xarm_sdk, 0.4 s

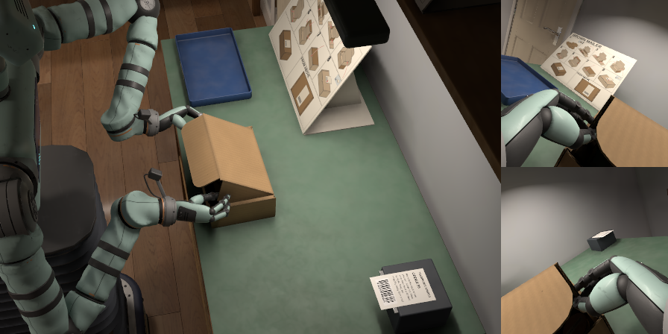R 472 -107 896, 74 60 -31, 63 -77 0, 6, tips 11 29 105, 20 49 107, 4 47 104. L 466 110 895, 77 -56 -31, -59 -81 0, 5, tips 13 -31 104, 19 -49 106, 3 -48 104. Base. Camera 363 -1068 2095, 12 65 -75, 98 -19 -1
right.set_servo_cartesian([472.2, -107.5, 895.6, -179.7, -72.0, 39.0])
right.set_gripper_position(67)
right.move_thumb(11.3, 28.9, 104.6)
right.move_index(19.5, 49.0, 106.8)
right.move_middle(4.0, 46.9, 104.4)
left.set_servo_cartesian([465.6, 109.7, 895.0, -179.9, -72.2, -36.1])
left.set_gripper_position(53)
left.move_thumb(12.8, -30.7, 104.1)
left.move_index(19.2, -49.1, 106.2)
left.move_middle(3.4, -47.6, 104.4)
base.move(0.0, 0.0, 0.0)

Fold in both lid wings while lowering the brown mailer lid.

right.set_servo_cartesian([473.4, -110.4, 895.3, -179.7, -72.0, 40.3])
right.set_gripper_position(139)
right.move_thumb(11.0, 25.1, 103.8)
right.move_index(19.9, 54.3, 105.8)
right.move_middle(4.0, 51.5, 104.7)
left.set_servo_cartesian([465.8, 107.7, 894.4, -180.1, -72.0, -36.6])
left.set_gripper_position(0)
left.move_thumb(15.6, -39.6, 101.1)
left.move_index(17.3, -36.6, 101.5)
left.move_middle(3.5, -46.6, 103.6)
base.move(-0.1, -0.1, 0.0)
